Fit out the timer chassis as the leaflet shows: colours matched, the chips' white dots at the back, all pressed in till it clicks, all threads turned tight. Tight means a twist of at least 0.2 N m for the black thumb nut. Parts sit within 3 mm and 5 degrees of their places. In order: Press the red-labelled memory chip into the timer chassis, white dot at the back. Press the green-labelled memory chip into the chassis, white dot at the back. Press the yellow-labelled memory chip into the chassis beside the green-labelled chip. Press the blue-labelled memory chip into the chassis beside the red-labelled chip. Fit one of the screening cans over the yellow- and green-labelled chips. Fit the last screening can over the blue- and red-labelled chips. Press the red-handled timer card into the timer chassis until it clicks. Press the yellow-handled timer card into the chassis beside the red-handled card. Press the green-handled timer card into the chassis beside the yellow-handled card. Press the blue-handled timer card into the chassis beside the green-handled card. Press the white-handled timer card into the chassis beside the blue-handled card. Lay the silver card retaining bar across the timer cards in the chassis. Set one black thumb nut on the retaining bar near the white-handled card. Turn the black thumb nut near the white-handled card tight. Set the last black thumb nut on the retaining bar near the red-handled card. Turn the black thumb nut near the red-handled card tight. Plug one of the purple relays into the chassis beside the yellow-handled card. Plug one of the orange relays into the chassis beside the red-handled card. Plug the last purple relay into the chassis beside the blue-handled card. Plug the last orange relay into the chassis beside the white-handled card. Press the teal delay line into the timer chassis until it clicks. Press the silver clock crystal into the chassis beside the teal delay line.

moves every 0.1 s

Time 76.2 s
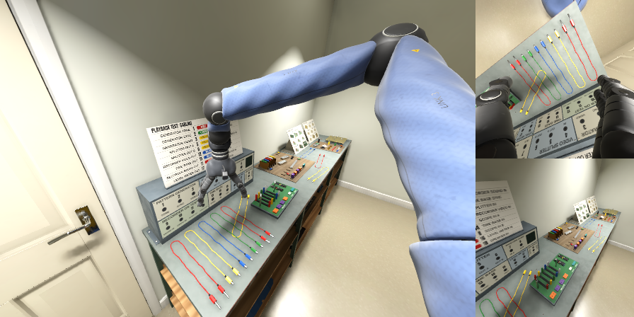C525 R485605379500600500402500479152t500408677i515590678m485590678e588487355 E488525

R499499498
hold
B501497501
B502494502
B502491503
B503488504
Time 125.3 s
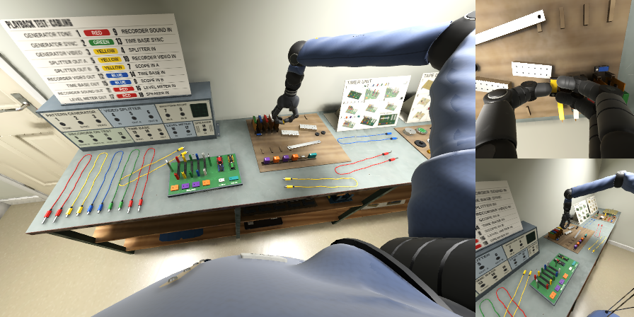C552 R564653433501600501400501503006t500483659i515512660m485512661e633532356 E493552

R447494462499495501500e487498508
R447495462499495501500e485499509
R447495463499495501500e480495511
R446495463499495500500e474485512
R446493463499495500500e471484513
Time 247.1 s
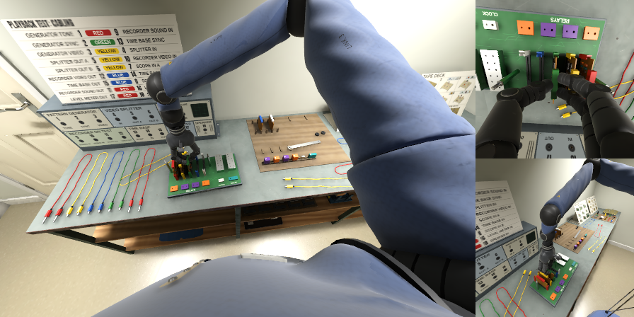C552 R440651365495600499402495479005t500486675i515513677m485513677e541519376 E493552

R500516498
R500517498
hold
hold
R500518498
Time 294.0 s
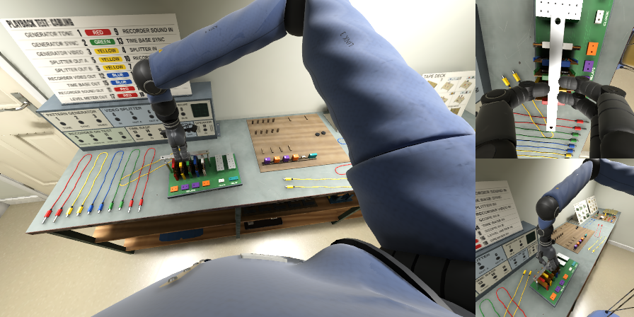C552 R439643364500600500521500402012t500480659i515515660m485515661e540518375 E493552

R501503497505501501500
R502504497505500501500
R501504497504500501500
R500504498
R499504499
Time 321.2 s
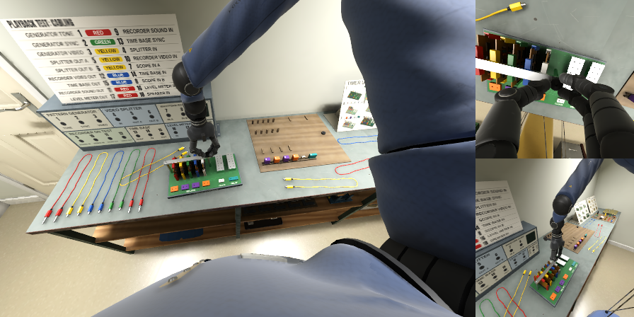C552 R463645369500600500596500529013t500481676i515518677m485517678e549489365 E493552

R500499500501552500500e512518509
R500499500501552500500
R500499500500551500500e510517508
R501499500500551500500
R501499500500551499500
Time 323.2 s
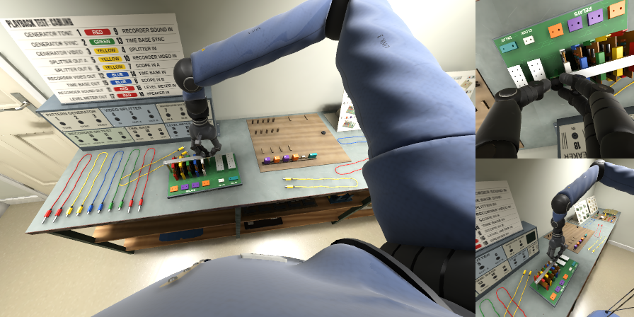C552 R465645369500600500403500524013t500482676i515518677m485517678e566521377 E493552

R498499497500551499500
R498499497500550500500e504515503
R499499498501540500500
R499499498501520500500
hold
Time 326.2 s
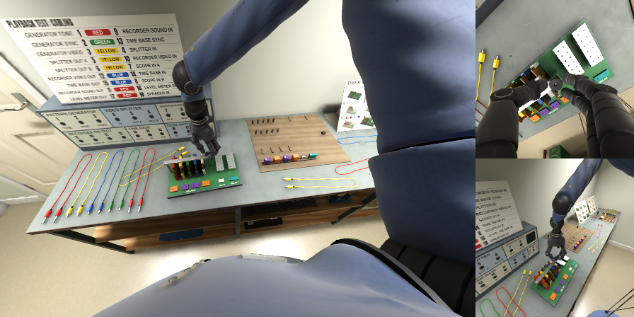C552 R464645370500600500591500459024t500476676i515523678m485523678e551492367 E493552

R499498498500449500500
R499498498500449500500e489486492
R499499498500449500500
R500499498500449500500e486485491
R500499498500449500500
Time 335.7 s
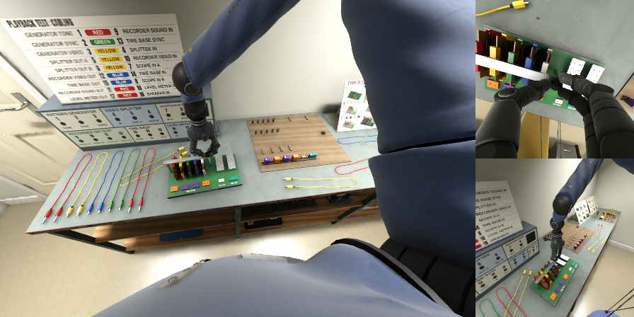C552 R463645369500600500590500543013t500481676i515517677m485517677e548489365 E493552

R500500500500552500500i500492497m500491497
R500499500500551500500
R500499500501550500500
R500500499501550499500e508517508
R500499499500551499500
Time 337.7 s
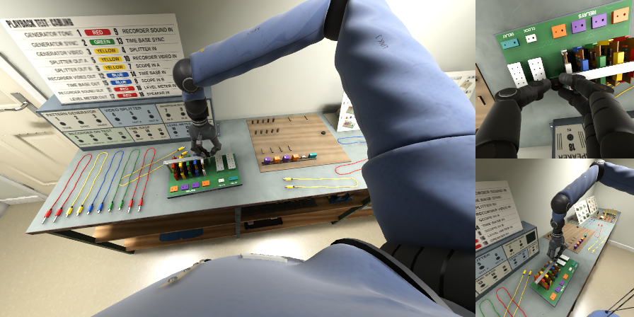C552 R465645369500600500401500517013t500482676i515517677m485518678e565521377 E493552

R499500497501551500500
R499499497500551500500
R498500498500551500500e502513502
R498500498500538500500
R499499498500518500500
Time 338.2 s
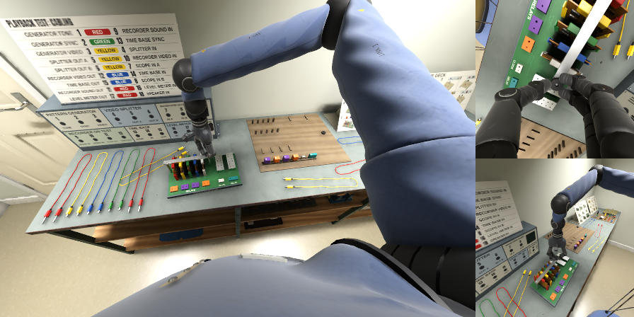C552 R464645369500600500441500581013t500482676i515517677m485518678e567527378 E493552

R499499499500504500500
hold
hold
R499499499500495500500t500505498i500496499m500495499e499494499
R499498499500487500500t500499500i500501500m500501500e496482497
R500498499500474500500t500498500i500502500m500502500e494475495
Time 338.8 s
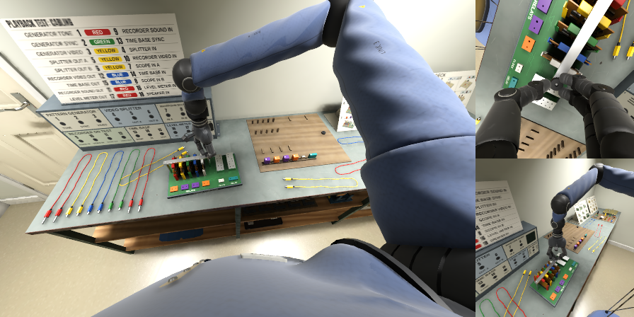C552 R464645369500600500437500578015t500481676i515518678m485518678e566523377 E493552

R500498499500461500500t500498500i500503500m500503500
R500498500500452500500t500497500i500503500m500503500e498487497
R500499501500449500500t500498500
R499499501500448500500i500500499m500501500e495485496
R499499500500448500500t500499500i500501500m500501500
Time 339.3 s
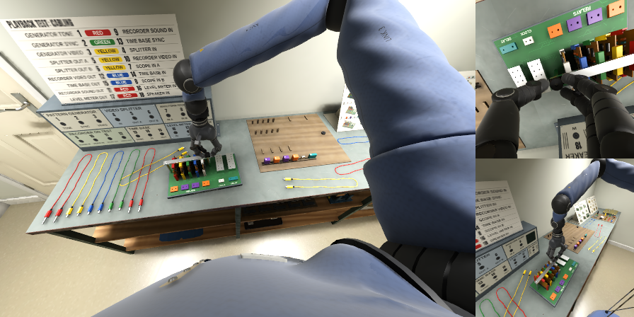C552 R465645369500600500401500517021t500478676i515522678m485522678e563515375 E493552

R499498500500449500500t500498500
R499498500500452500500m500501500e499497499
R499499500500454500500
R499499500500454500500
R498499500500451500500
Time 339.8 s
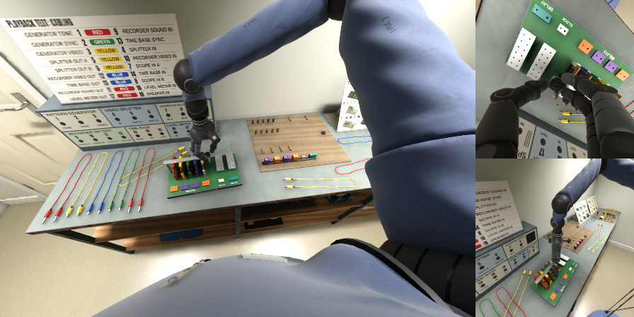C552 R464645370500600500431500428024t500476676i515522677m485523678e562510374 E493552

R498498499500450500500e493487496
R498499499500449500500
R498498499500449500500e490484494
R498499499500449500500
R498498499500449500500
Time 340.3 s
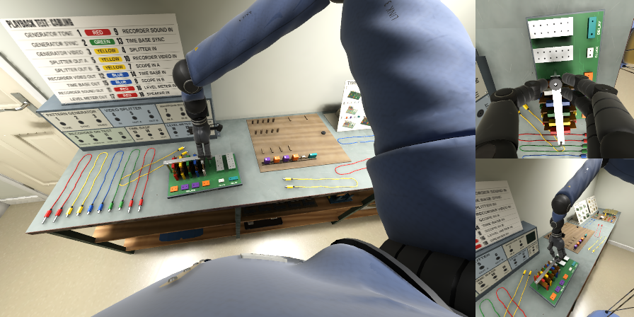C552 R464645370500600500515500401024t500476676i515522677m485523678e557502371 E493552

R498499499500449500500e490485494
R498499498500449500500
R498498498500449500500
R499499498500449500500e490486493
R499499498500448500500
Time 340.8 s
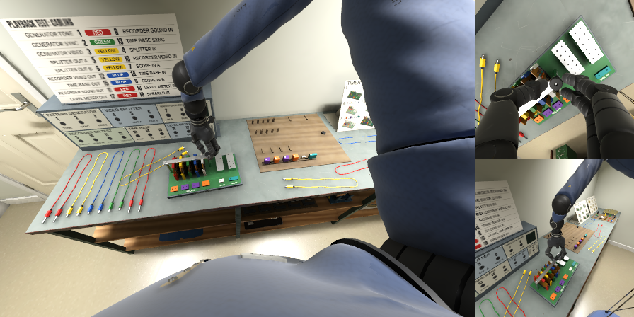C552 R463645370500600500588500452024t500476676i515522677m485523678e552493367 E493552

R499499498500449500500
R499498498500449500500e489485492
R500498498500449500500
R499498497500449500500
R499499497500449500500e488486491
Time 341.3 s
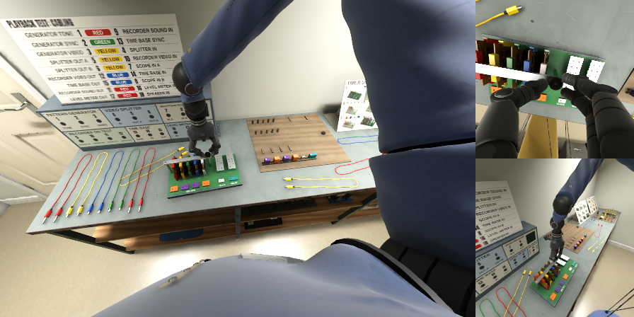C552 R463645369500600500594500533024t500476676i515522677m485523678e546485363 E493552

R500499498500448500500
R500499498500449500500e486486490
R501499499499449500500t500501500m500498500
R501499499500456500500t500504500i500496500m500495500e496497497
R500500499500464500500e504506504
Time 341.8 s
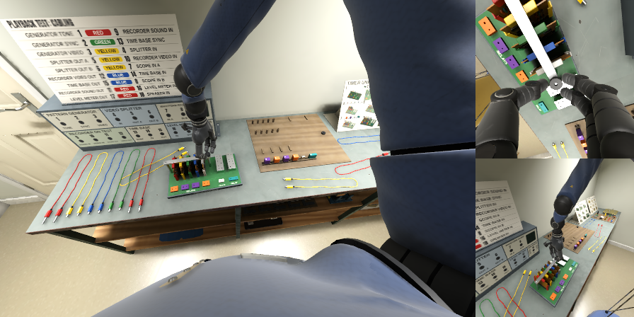C552 R464645369500600500525500597022t500477676i515522678m485521678e540478358 E493552

R500500499500478500500t500504500m500495500
R499499499500491500500t500504500i500496500m500495500
Rt500499500i500501500m500495500
Rt500503499i500499500m500498499
Rt500508497i500494498m500494497
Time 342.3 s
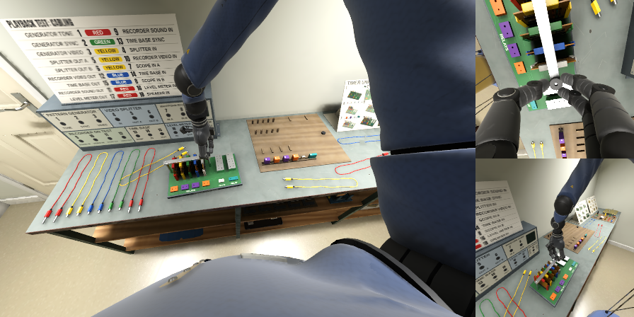C552 R464645369500600500505500600016t500479677i515520678m485517679e540479359 E493552

R499500499500515500500t500513495i500490497m500490496
R498499499500536500500t500510496i500493497m500492496
R498499499500549500500t500508497i500494498m500493497
R498499500500552500500t500509497i500493498m500492497
R498499500500553500500t500512495i500492497m500490496e512519511
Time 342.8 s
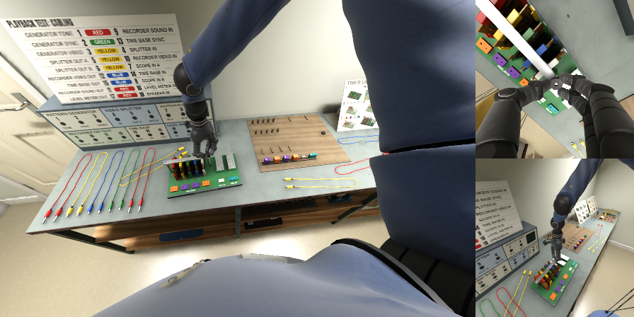C552 R464645369500600500561501579013t500481676i515518677m485516678e546485363 E493552

R498499500500554500500
R499499500501553499500i500491497
R499499500501552499500e510518510
R499500500500551500500
R500499500500550500500e511517508
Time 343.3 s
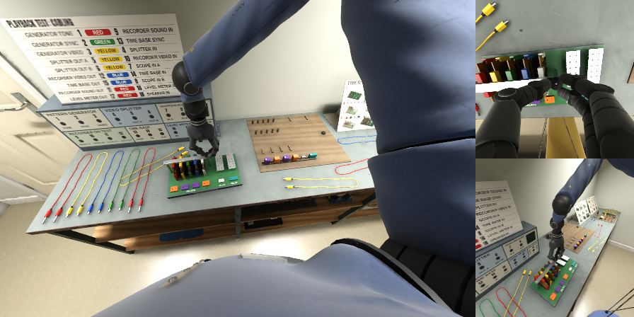C552 R463645369500600500600500496012t500482676i515518677m485516677e552494368 E493552

R500500500500550500500
R500499500501550499500e508516507
R501499500500551499500
R501500500500551500500e508517507
R501500500500551500500
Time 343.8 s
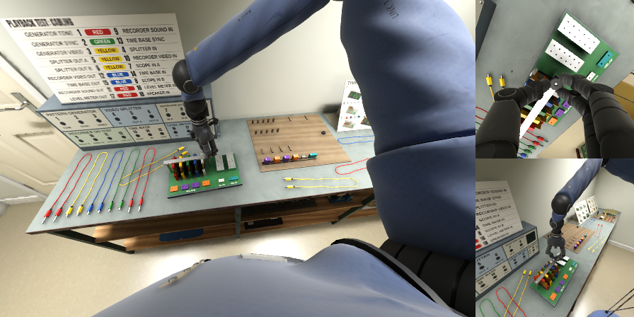C552 R464645370500600500558500418012t500481676i515517677m485516677e558502371 E493552

R501499499500550499500
R501500499500551499500e507517506
R501500498501551499500
R501499498501551500500
R501500498500550500500e508517505
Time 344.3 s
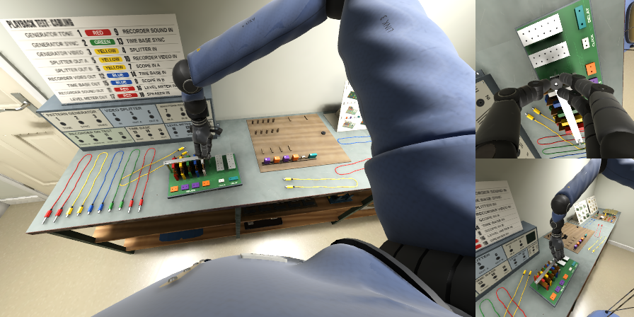C552 R464645370500600500471500404012t500482676i515517677m485515677e562511374 E493552

R502500498500551500500
R501499497500551499500
R501500497500551499500e505516504
R500500497500550500500
R500500496500550500500e505514503
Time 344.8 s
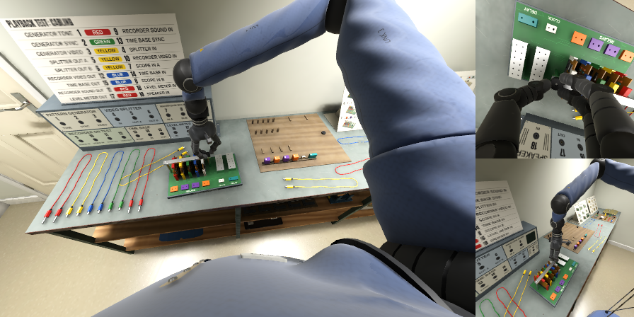C552 R465645370500600500406500465012t500482676i515517678m485516677e565518376 E493552

R500500496500551500500e504514503
R499500496500551500500e503515503
R499500496500551500500e503515503
R499500497500551500500
R498500497500551500500
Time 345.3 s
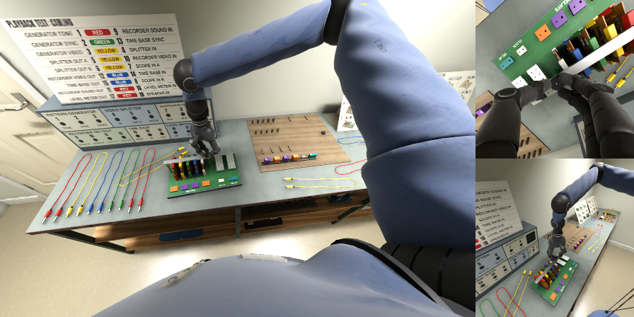C552 R465645369500600500415500553012t500482675i515517677m485516677e567525377 E493552

R498500497500544499500
R499500498500526499500
R500500499500510500500i500495498m500486496
R499499499500498500500
hold
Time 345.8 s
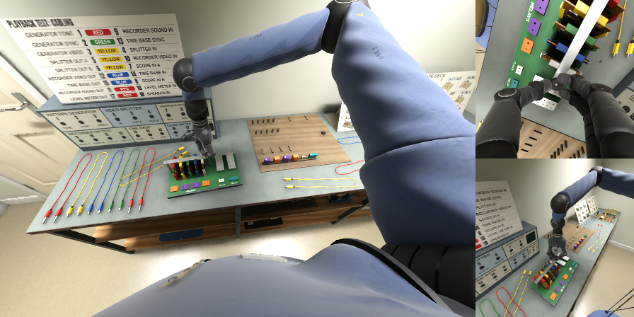C552 R464645369500600499442500582011t500483675i515514677m485518678e567529378 E493552

hold
hold
hold
R500500498501492500500t500507498i500497499m500490497e498488498
R501500497501482500500t500502499i500499499m500497499e496477496
R501499497500469500500t500499500i500501500m500501500e495476495
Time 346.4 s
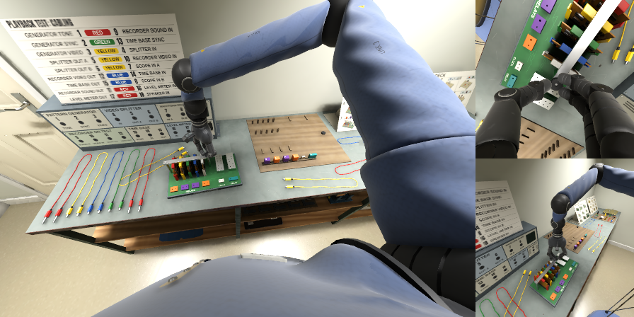C552 R464645369500600500435500576011t500483675i515515677m485518679e566523377 E493552

R501500498500458500500t500497500i500501500m500502500
R501500499500451500500t500496500i500502500m500503500e498488497
R500499499500449500500
R499498499500450499500t500499500i500500499e495487497
R498498499500450499500m500501499
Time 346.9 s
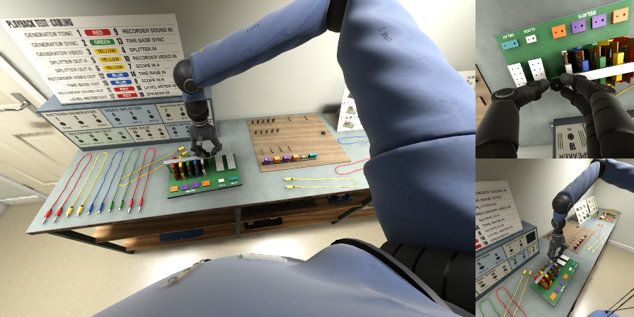C552 R465645369500600500400500499019t500479675i515519677m485523679e564515375 E493552

R499499500500451500500e495487496
R499499500499452500500e498493498
R499499500499454500500t500499501i500502501m500501500
R498499500500453500500t500498501i500503501
R498498500500450500500
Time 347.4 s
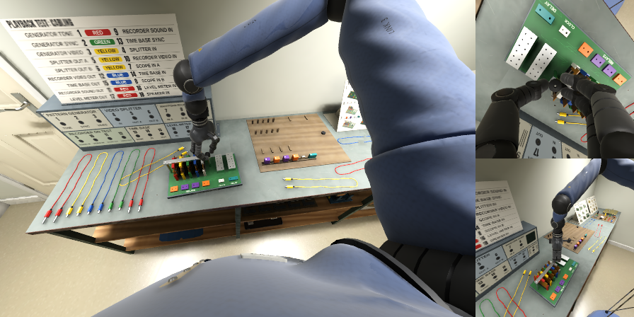C552 R465645369500600500429500430021t500478676i515519677m485523678e562510374 E493552

R498498499500448500500
R498499499500448500500e494488496
R498499499500449500500
R498499499500449500500e490484494
R498499498500448500500
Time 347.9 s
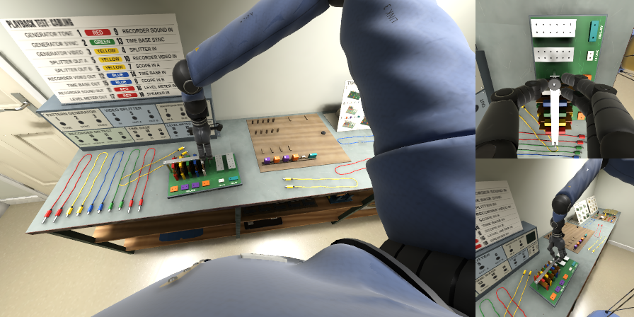C552 R464645369500600500513500401023t500477676i515521677m485524678e558503372 E493552

R498499498500448500500
R498499498500454500500t500501499e491488495
R499500499500463500500
R498499499500476500500t500502499
R500500498500490500500t500501500
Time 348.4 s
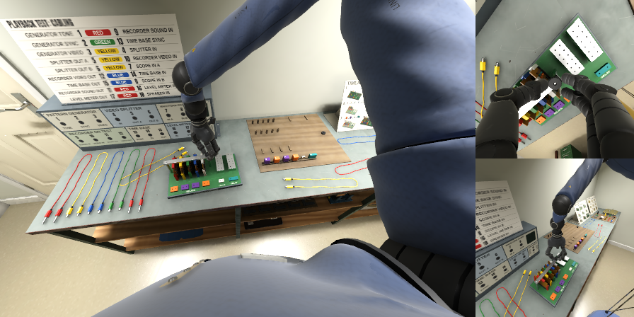C552 R464645369500600500582500442023t500477676i515521677m485524678e553496369 E493552

hold
R499499499500500500500
R499499499
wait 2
R499499499
R498500500
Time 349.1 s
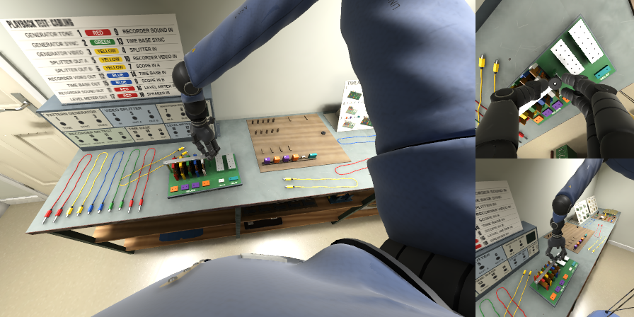C552 R464645369500600500583500444023t500477676i515521677m485524678e553496369 E493552

R498501501500501500500
R498502500t500499501i500501501m500499500
Rt500503501i500497501m500495500
R499501499
Rt500505500i500495500m500495500
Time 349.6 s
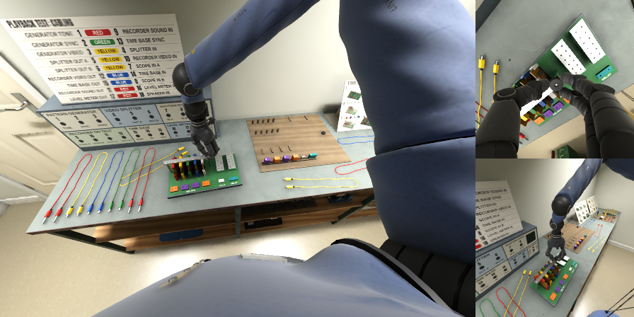C552 R463646370500600500582500443018t500479677i515520679m485519678e553497369 E493552

R499500499500501500500t500501500i500499500m500495500
R499499499500502500500m500495500
Rt500502499i500498499m500499499
Rt500517493i500486495m500489495
Rt500527487i500478491m500481491
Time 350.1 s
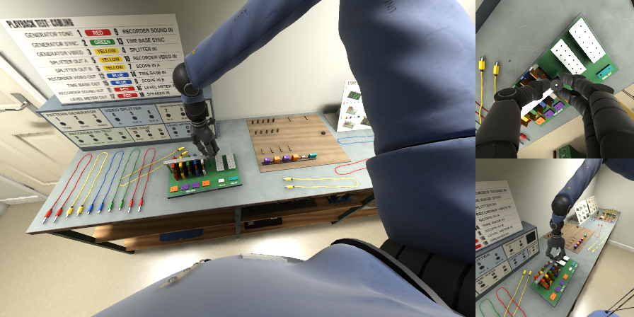C552 R463647370500600500581500442013t500482676i515518678m485516678e553498370 E493552

Rt500527487i500478491m500480492
R500498499501503500500m500481492
R500498499501508500500t500529485i500476489m500478490
R500498499500512500500t500533482i500473487m500475488
R500498499500515500500t500536479i500471486m500473487
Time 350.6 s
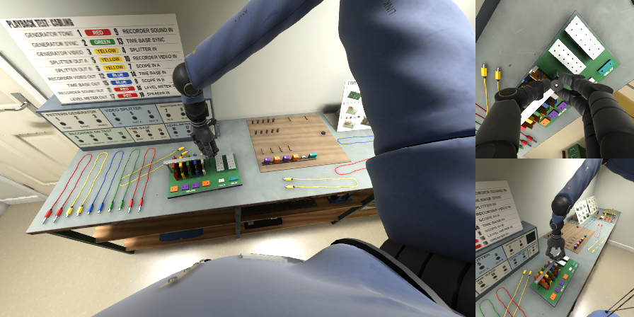C552 R463647370500600500576500435011t500482676i515517678m485516677e554499370 E493552

R500498499500517500500e502505502
R499498498500517500500i500473487
R499498498500516500500
R499498498500514500500
R499498498500511500500
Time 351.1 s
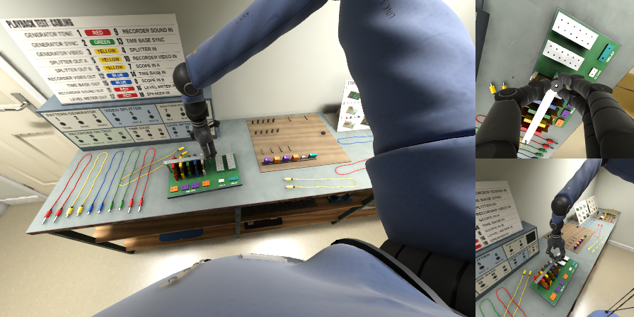C552 R463647370500600500553500415010t500483676i515515677m485516677e555501371 E493552

R499498498
R499499499500500500500
hold
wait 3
Rt500533481i500475488
R499497498t500517493i500488495m500486495
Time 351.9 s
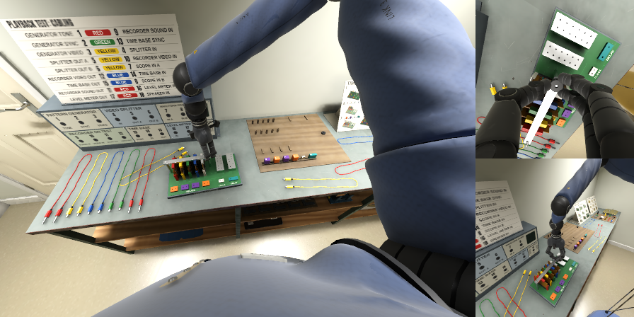C552 R463647370500600499553499415010t500483676i515515677m485516677e555502371 E493552

R499495497501501500500t500499500i500500501m500500501
R499493497t500499500i500501500m500501500
R498492498501500500500t500498499i500503499m500502499
R498493498500496500500t500498499i500503499m500503499
R499496499500490500500i500502499
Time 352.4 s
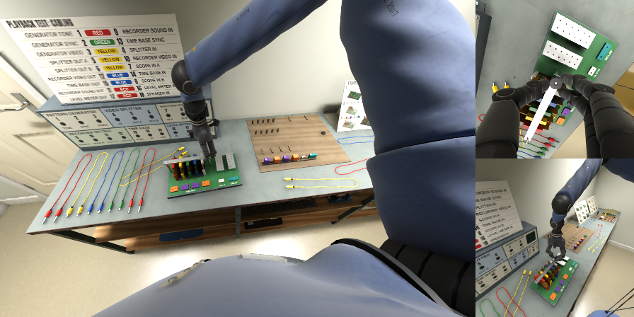C552 R463645370500600500554500416018t500479676i515519678m485519678e556500370 E493552

R499499499500482500500t500499500
R499500499500476500500t500499500i500503500m500502500
R499500499500476500500t500499501e494493497
R499499499500481500500t500498501i500502501m500502501
R499499498500489500500
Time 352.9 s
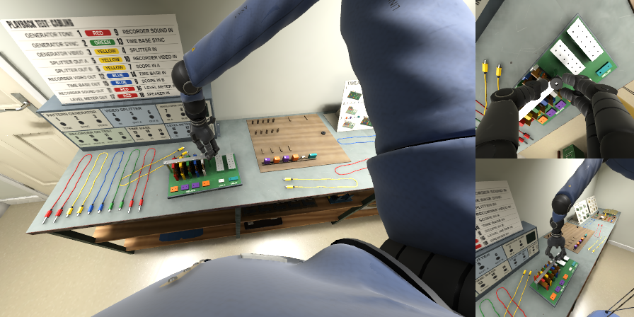C552 R463645370500600500579500439022t500477676i515522677m485522678e553496369 E493552

Rm500501500
hold
hold
R499500499500498500500
R499501499500496500500
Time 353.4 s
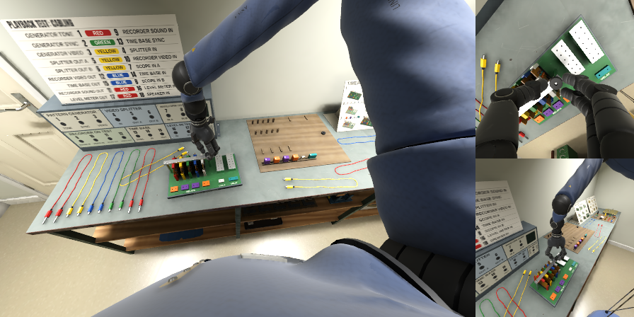C552 R463645369500600500583500444024t500476676i515523678m485523678e553497369 E493552

R500502499
Rt500504500i500495500m500496500
R499501498t500505500m500495500
Rt500505500i500494500
R499500499t500499500i500494500m500495500
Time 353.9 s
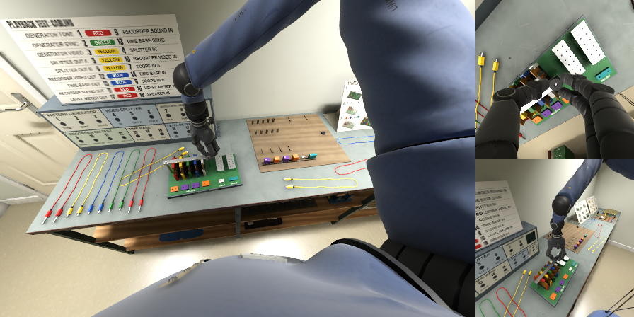C552 R463646369500600500584500447017t500479677i515519678m485519678e553497369 E493552

R499500499500501500500t500499500i500499500m500495500
Ri500500499m500499500
R499499499t500516494i500488495m500491496
Rt500528487i500478491m500482492
R499499499t500528487i500477491m500481492
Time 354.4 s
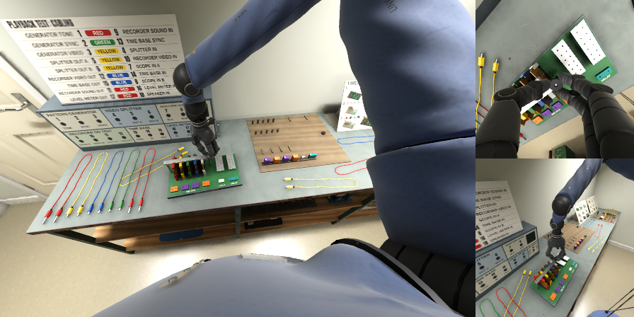C552 R463647369500600500584500446012t500481676i515517678m485514677e553498369 E493552

R499499499501501499500m500483492
R500498499501505500500
R500498499500510500500t500525488
R500499499500514500500
R500499499500516500500t500529485i500475489m500481492
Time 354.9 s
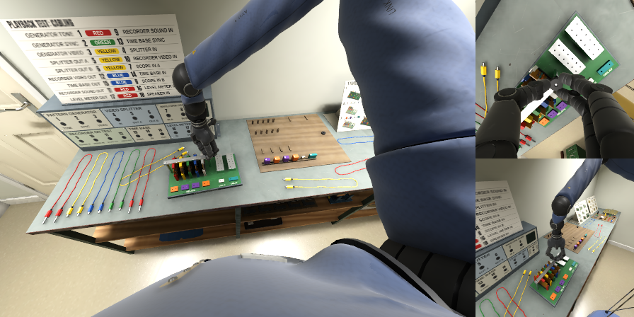C552 R463647369500600500575500434011t500482676i515516678m485514677e554499370 E493552

R500499499500517500500t500532482i500473487m500478490
R500499499500516500500t500536479i500470485m500476488e503505502
R500499499500512500500
R500498499500508500500t500535480
R500498499500506500500
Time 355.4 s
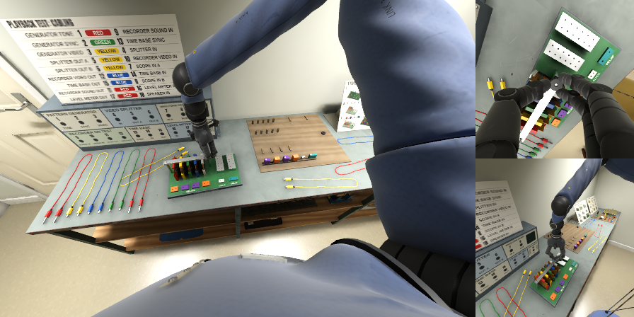C552 R463647370500600500560500420010t500482676i515516678m485514677e555500371 E493552

R499499499500499500500
hold
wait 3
R500498499t500525488i500478491m500483493
Rt500508497i500493498m500495498
R500497499t500499500i500501500m500501500
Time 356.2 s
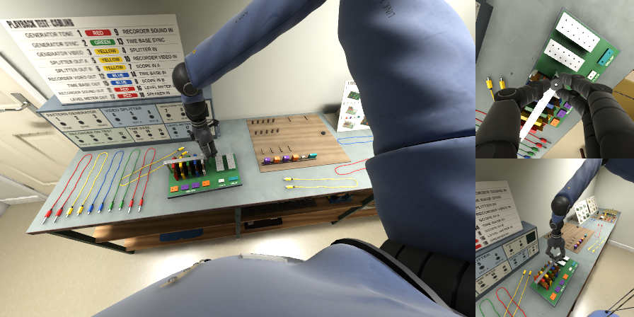C552 R463646370500600500562500421012t500481676i515517678m485515677e555500371 E493552

Rt500498500i500502500m500502500
R499497499t500498500i500503500m500503500
R499495499t500497500i500505500m500504500
R499490499t500495500i500507499m500507500
R501486500i500505499
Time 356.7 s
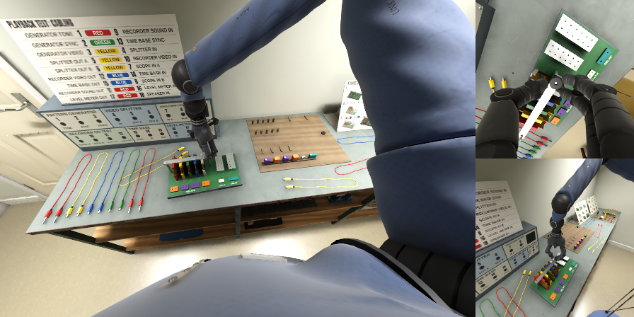C552 R463644370500600500561500421025t500475676i515524678m485521677e555499370 E493552

R509482502t500497500i500504500m500506501
R520481506
R534485512500498500500t500499500e535488494
R546491517500496500500e543491493
R554497520500494500500e549496493
